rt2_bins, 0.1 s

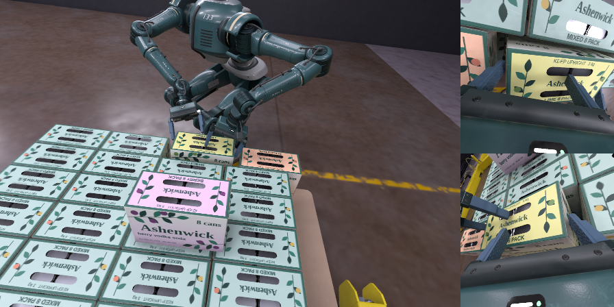R 385 298 495, 37 78 -50, 76 -56 -33, 110. L 323 437 487, 23 -18 -96, 66 -70 29, 110. Camera 789 952 1072, -53 -53 -66, -76 65 9

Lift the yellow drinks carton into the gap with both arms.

0 128 129 122 128 129 126 0 129 128 121 128 128 128 0
